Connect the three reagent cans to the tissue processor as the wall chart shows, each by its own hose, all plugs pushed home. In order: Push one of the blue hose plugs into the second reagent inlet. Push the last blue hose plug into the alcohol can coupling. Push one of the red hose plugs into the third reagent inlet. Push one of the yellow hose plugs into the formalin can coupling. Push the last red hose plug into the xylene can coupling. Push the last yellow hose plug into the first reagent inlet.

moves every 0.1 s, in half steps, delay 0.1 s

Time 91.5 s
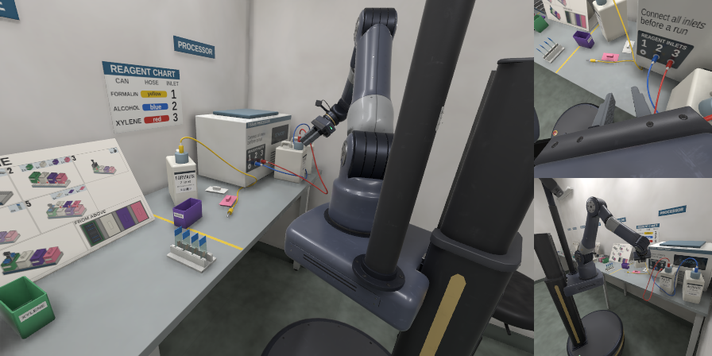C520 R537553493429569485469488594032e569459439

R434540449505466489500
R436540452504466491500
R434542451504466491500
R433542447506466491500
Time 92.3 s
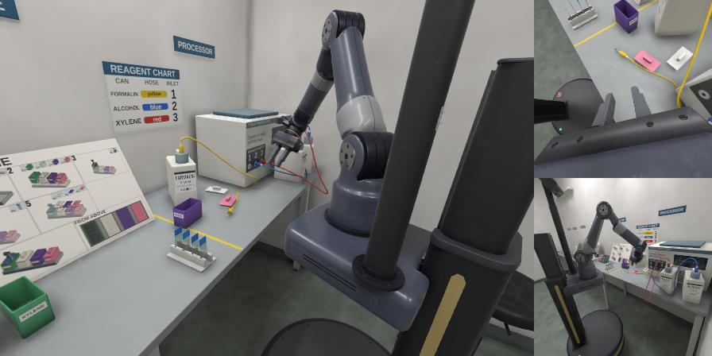C520 R507572470455580460424490564032e547462441

R433540445506466491500
R435538454506466491500
R437540464506466493500
R438540475503466495500
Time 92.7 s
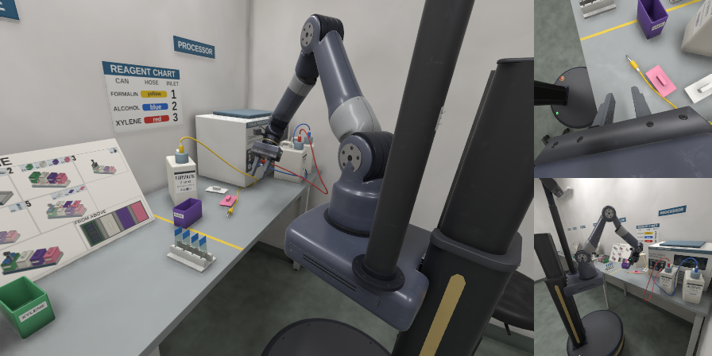C520 R493581459473584454409494542032e532467440

R436540483502466492500
R439540489502468492500
R450538492501474494500
R463536493501480496500
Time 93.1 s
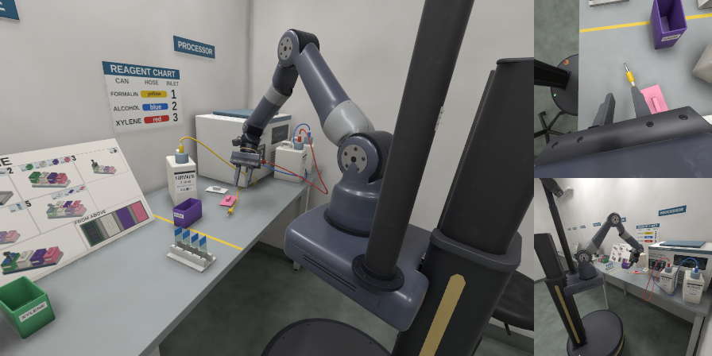C520 R479590456490586450402499517032e518478442

R479530493500488498500
R492522490
R499510494
hold
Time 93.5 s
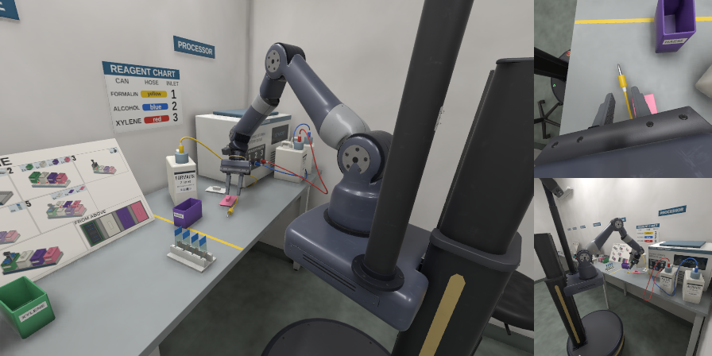C520 R475596455495586450400500510032e514482443

hold
R502498499
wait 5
R504500501
hold
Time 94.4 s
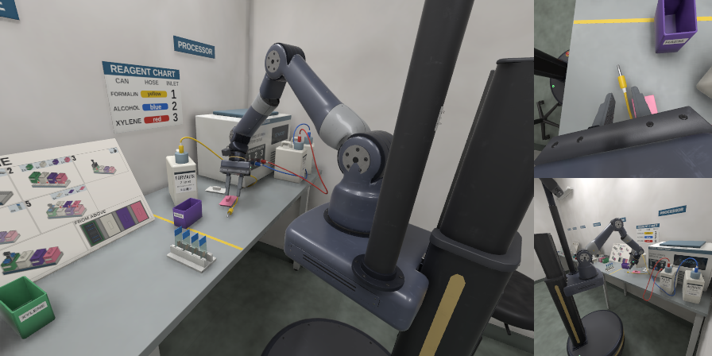C520 R475597455495586450401500510032e514482443

hold
hold
R502510490500500500493
R502522482
R501532478502500500500
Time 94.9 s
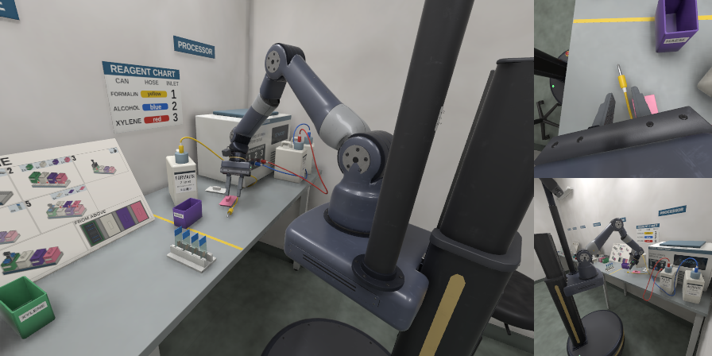C520 R475598454495586450401500510026e513483443

R500538475
R500536475
R501532480
R501522486
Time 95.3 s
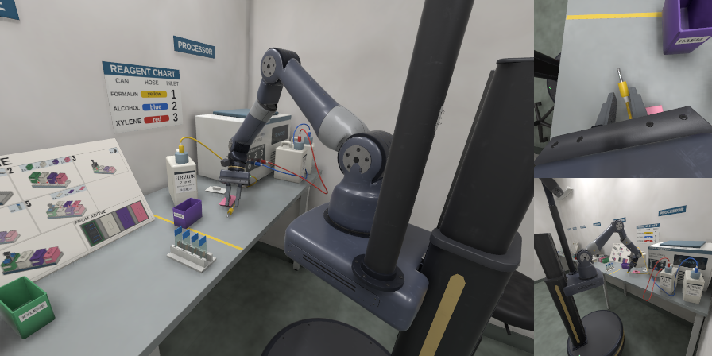C520 R475606449495587450401500510025e510487443

R500516490
hold
R501502496
R502498499
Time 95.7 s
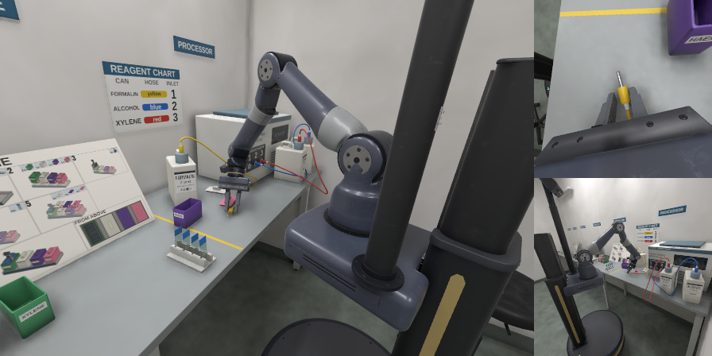C520 R475610447495587450401500510025e509488443

R502498499500500500475
hold
hold
hold
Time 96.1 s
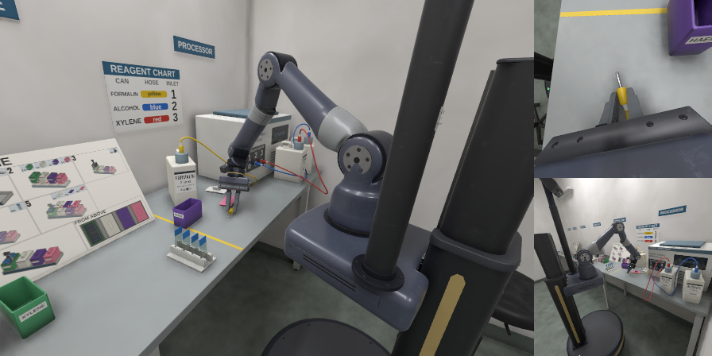C520 R475610447495587450401500510015e509488443

hold
R504496499
R514492493500506500500
R526490488500516500500
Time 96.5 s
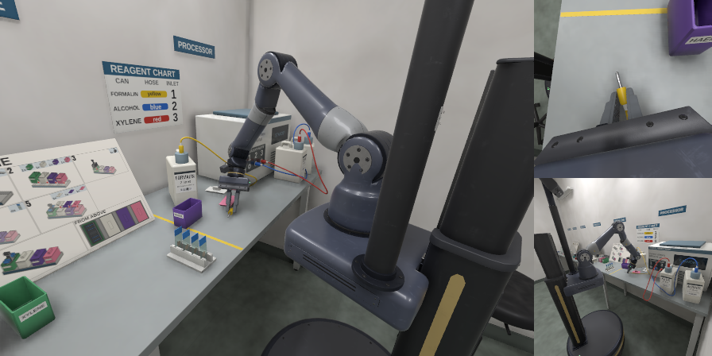C520 R475609447495587450401500511015e510486443

R537488484500524500500
R544486480500528500500
R537486482500522500500
R519492490500512500500
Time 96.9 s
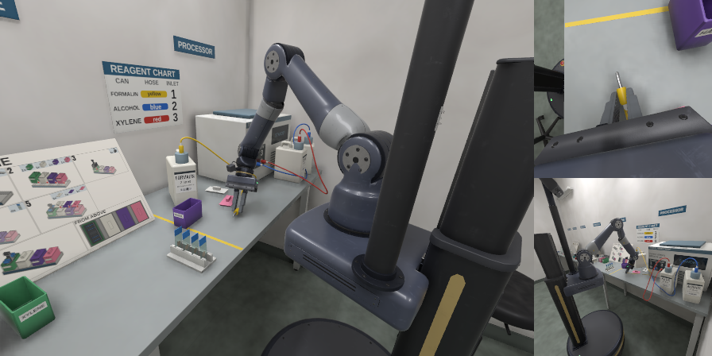C520 R483607442486587452404500528015e516480442

hold
hold
hold
hold
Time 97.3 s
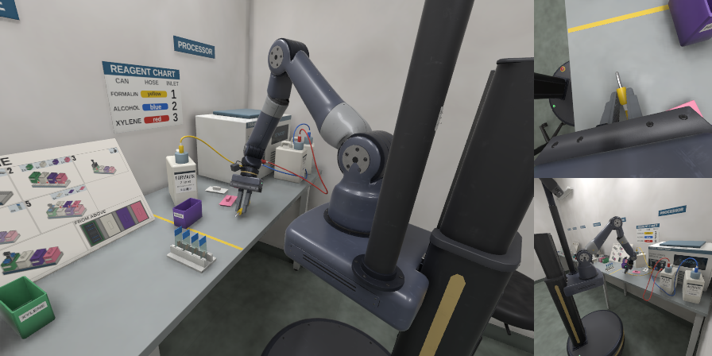C520 R484606442485587453405500531015e516479442

R509482498500502500500
R515462499500506500500
R519450509500516500500
R518446519500528500500
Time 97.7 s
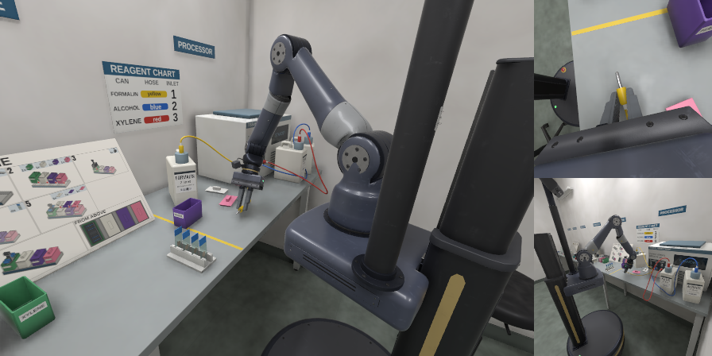C520 R486601442483587453406500535015e520474440

R516448527500534500500
R513452530500534500500
R511452531500536500500
R511452531500536500500
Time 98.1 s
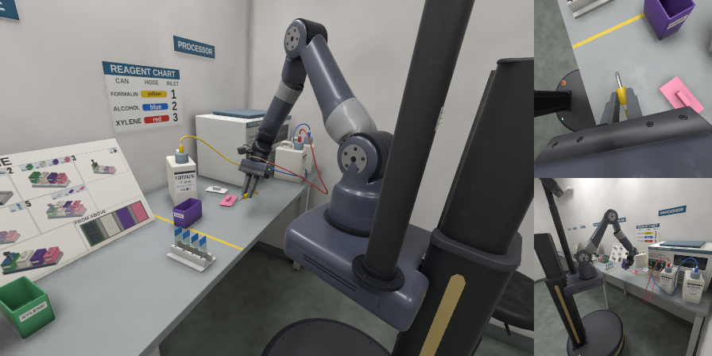C520 R489590448472587459418500557015e530465437

R513452530500536500500
R513454530500534500500
R513454532502536500500
R513456532502536500500
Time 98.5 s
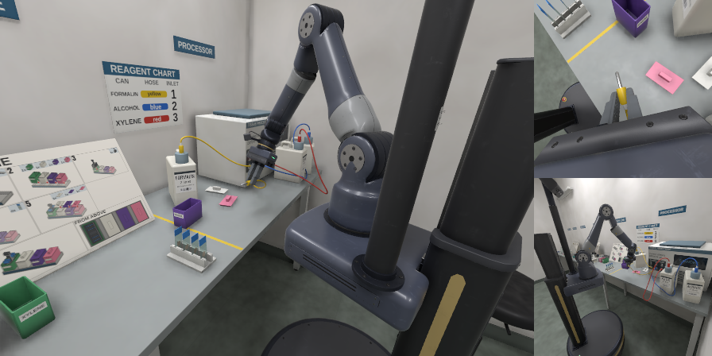C520 R491580455462587469437501577015e538459431

R515460532500536500500
R514464534500534502500
R514470536500536502500
R513476538502536500500
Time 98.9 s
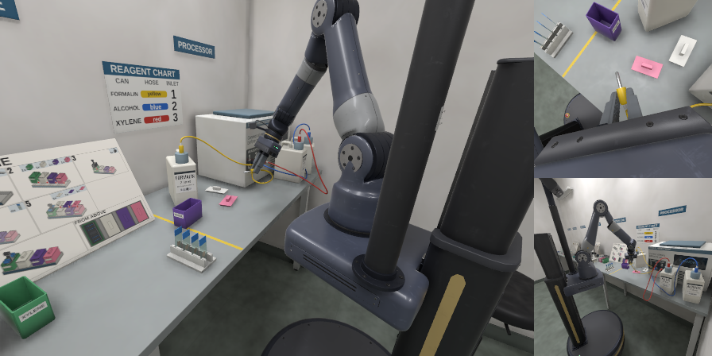C520 R494572462455587480460500592015e544454427

R513486540502534500500
R512494544500536500500
R511506548500538500500
R510518552500536498500
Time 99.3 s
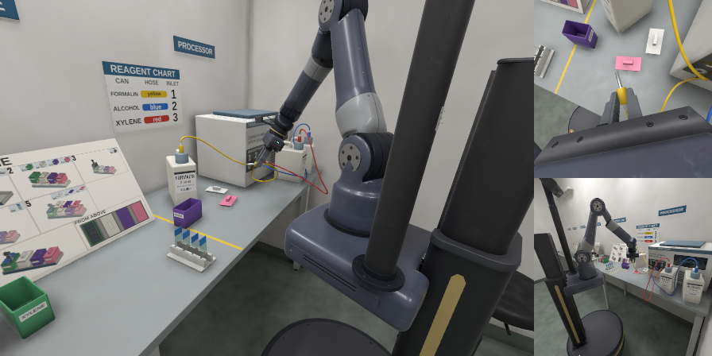C520 R497570472451587494487500599015e547454427

R510528554500536498500
R511534556500536500500
R512536552500534500500
R512536552502536499500
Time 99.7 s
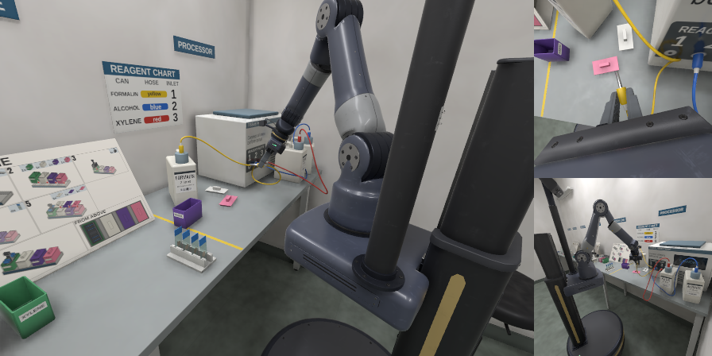C520 R499576484452588507514500599015e545458434

R512532552502536499500
R510532552500534500500
R503526546500528502500
R495520540501522502500
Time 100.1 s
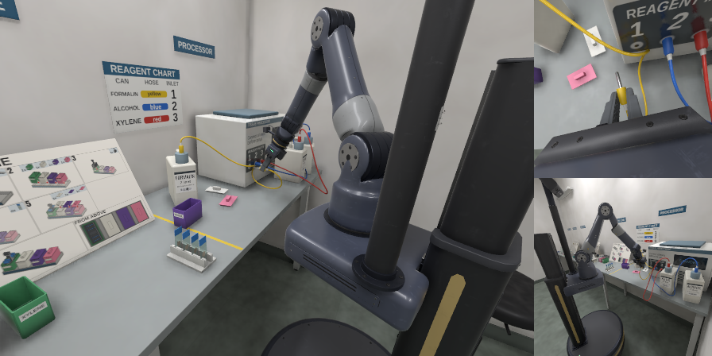C520 R501584495456588519539500592015e543463441

R486510525502512500500
R482502514
R488498505
R498498501500500500500
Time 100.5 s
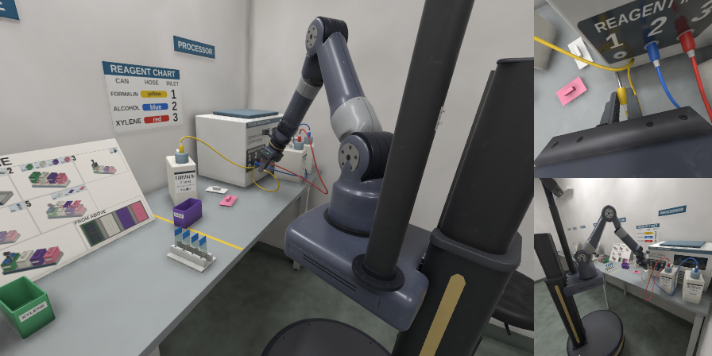C520 R498586501457588523546500589015e541465443

R500498498
hold
hold
hold
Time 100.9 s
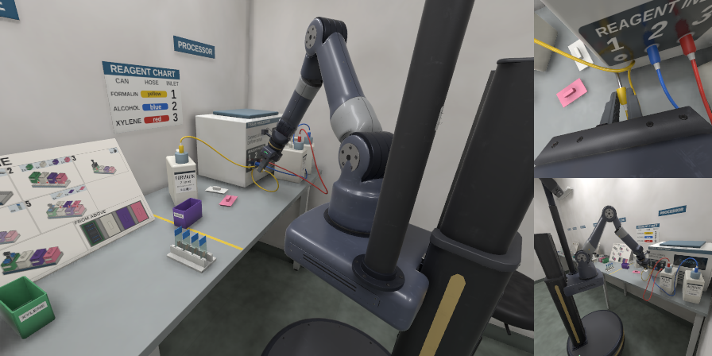C520 R498586500457588522546500589015e541465443

R509496498500502500500
R515492496
R513484499
R506476508
R494480515
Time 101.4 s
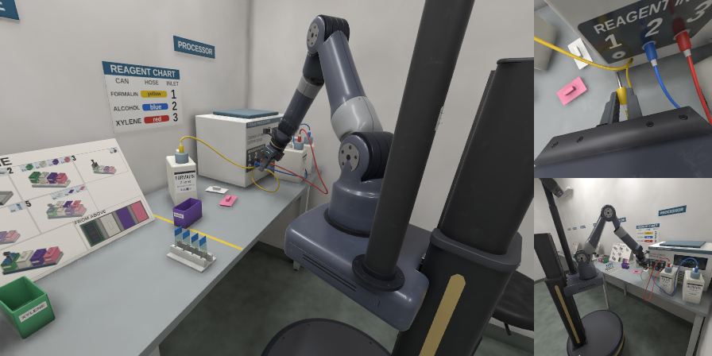C520 R500584500458588523547500588015e543463441

R483492519
R482508516
R487520511
R495532505
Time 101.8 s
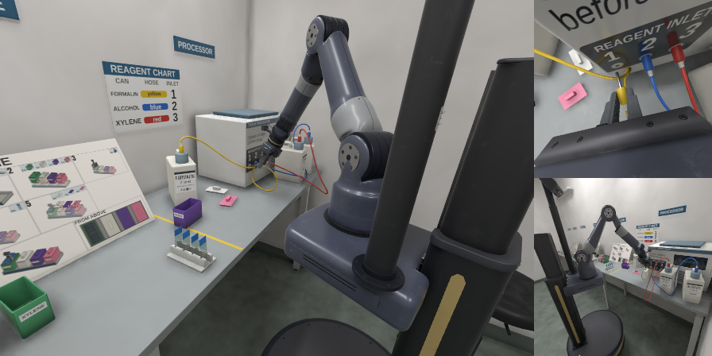C520 R497583504458588523547500588015e541466443

R500542500
R502544499
R502538500
R500508500
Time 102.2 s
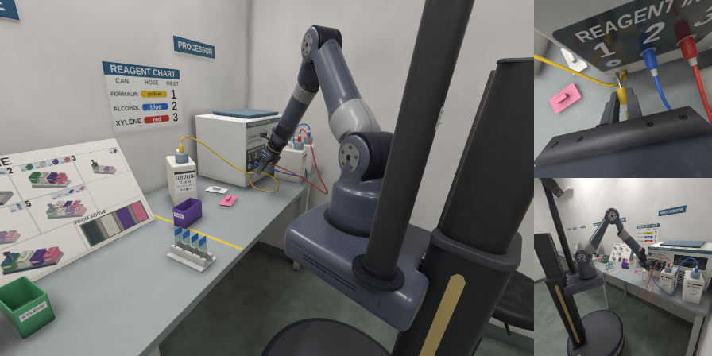C520 R497592505458588523547500588015e539471448

R500476498
R501462496
R502466499
R502478500
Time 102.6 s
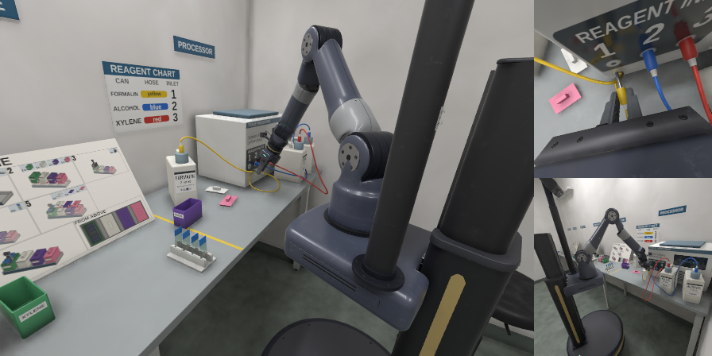C520 R497589505458588523547500588015e539469446

R500488500
hold
R500498498
hold
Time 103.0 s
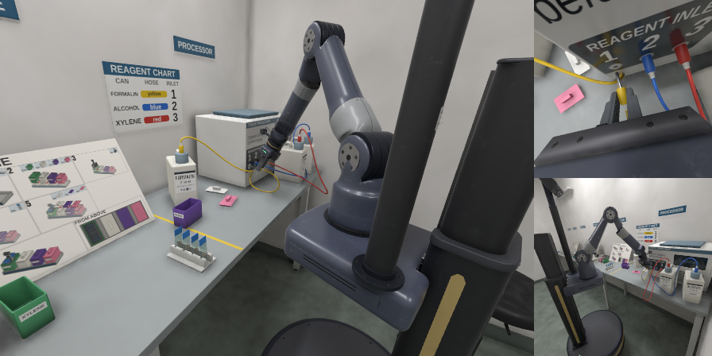C520 R497586505458588523547500588015e540467444

hold
R498498501
R493498502
R491498504
R491498504
R491498504
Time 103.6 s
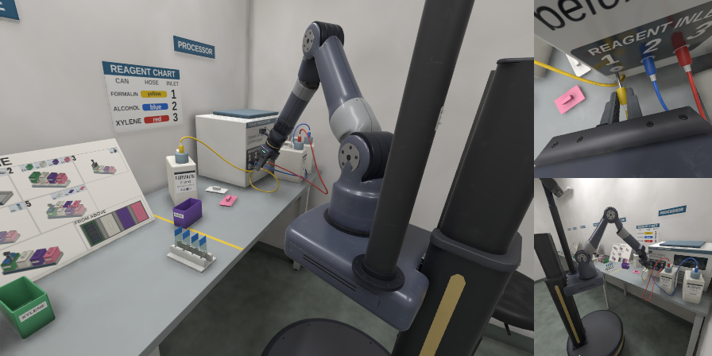C520 R495586505458588523547500588015e539468445

R491498504
hold
R496498501
hold
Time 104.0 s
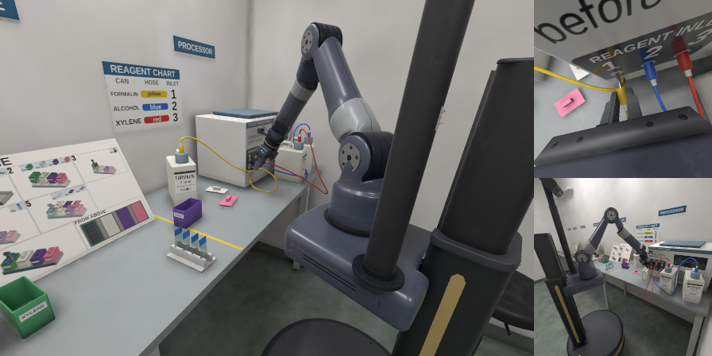C520 R494586506458588523547499588015e539468445

hold
R491500502
R484500508500500502500
R479502509
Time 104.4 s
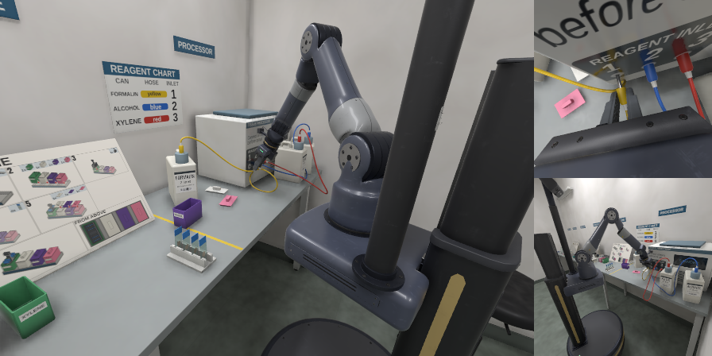C520 R493586507458588523547499588015e538469445

R477502511500500500500
R477504509501500502500
R477506511503500505500
R474506512501498502500
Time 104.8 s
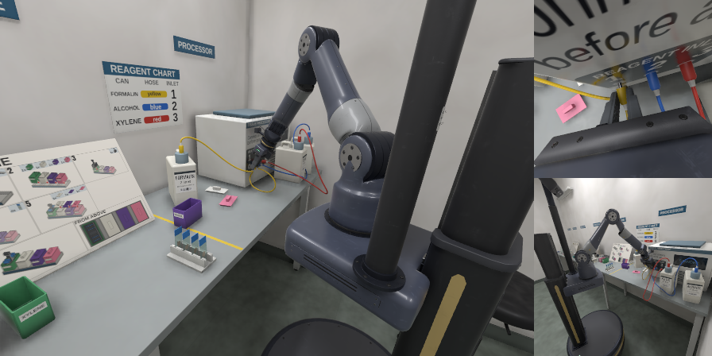C520 R490586509457587523548500588015e537470446

R470506515500498498500
R470506515501500502500
R472506514504500507500
hold
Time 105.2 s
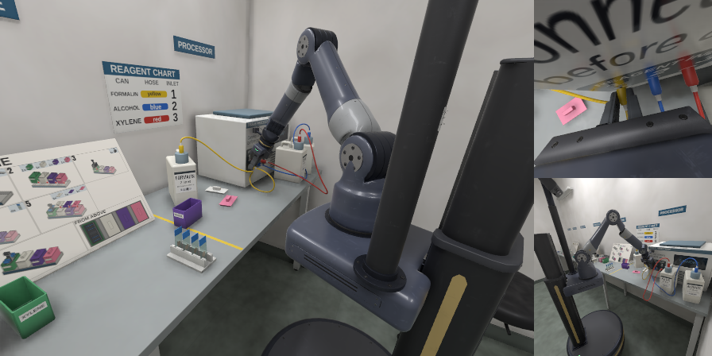C520 R489586509459588522547500588015e535471447

R474504512503500505500
R484502506
R496498501
R500498498
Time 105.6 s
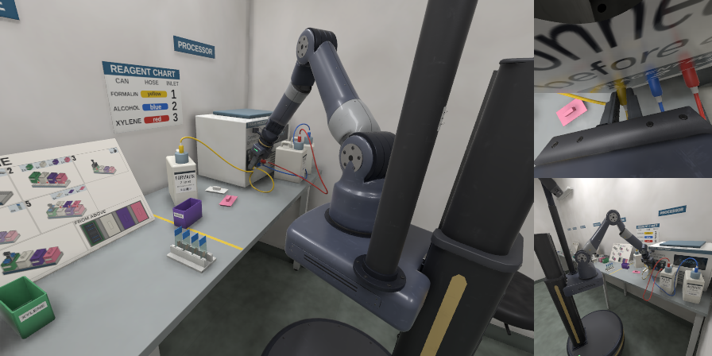C520 R488586510459588523548500588015e535471446

R503496497501500502500
R503496495
hold
hold
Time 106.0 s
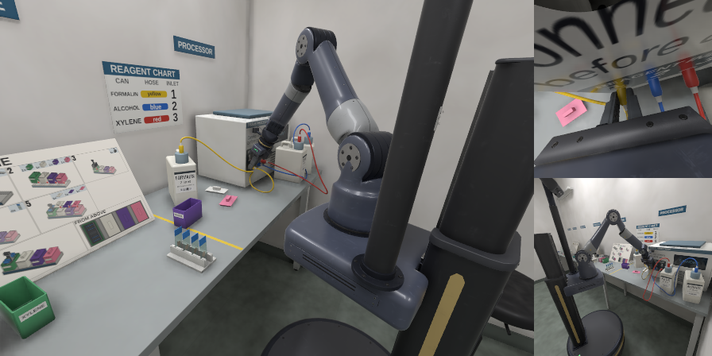C520 R488586510458588523548499588015e536471446

R503496495501498502517
hold
R502496499500500502500
hold
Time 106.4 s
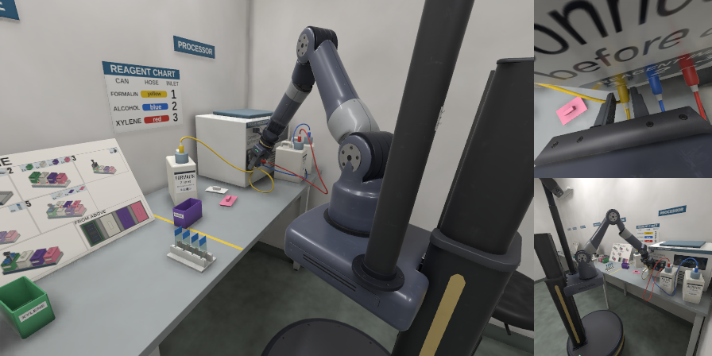C520 R489586509458588523547500588032e536470446

hold
hold
R510482494
R517464490
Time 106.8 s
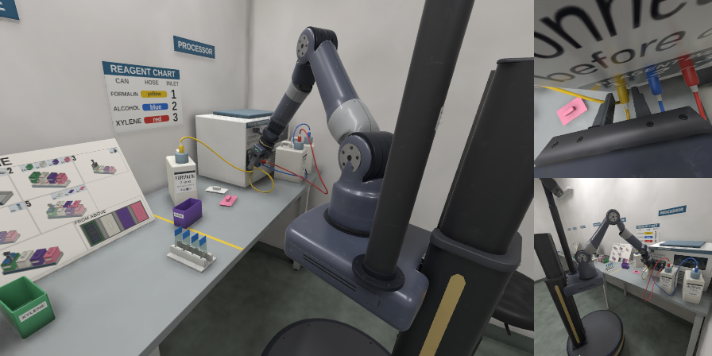C520 R489585509458588523547500588032e537469445

R526442486
R533426483
R538416480
R538418480500500498500
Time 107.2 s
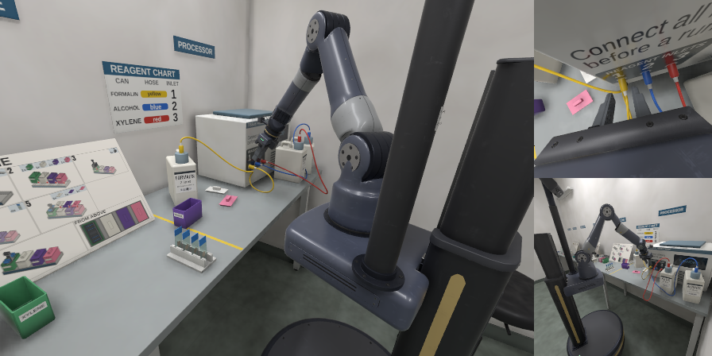C520 R496570505457588523547500588032e543460436

R533426483
R526440486
R519458490
R514470493500502500500
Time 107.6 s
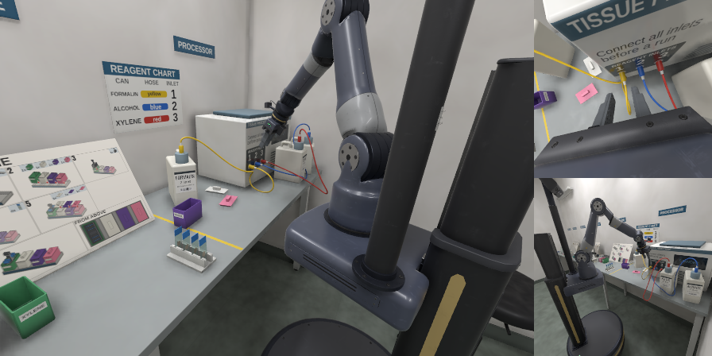C520 R501557502458588523547499588032e549453427

R507486496
hold
hold
R500498500
hold
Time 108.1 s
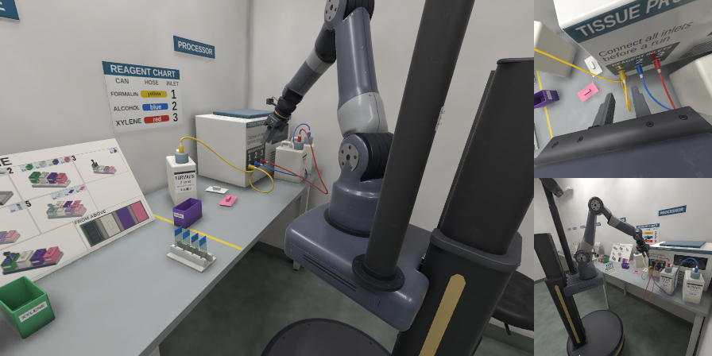C520 R502555502459588523548499588032e550452425

hold
hold
hold
hold
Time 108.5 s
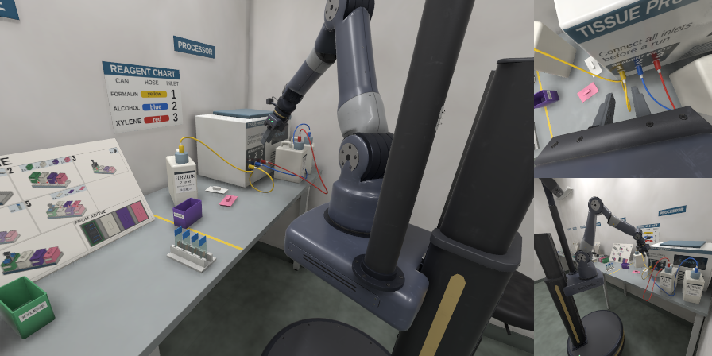C520 R502555502458588524548499588032e550452425

hold
hold
hold
hold
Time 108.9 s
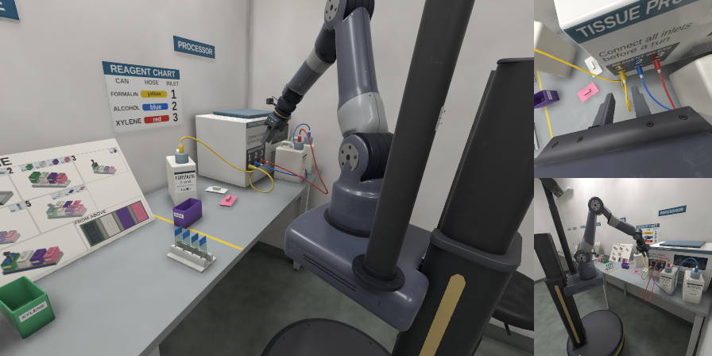C520 R502555502458588524548499588032e550452425

done
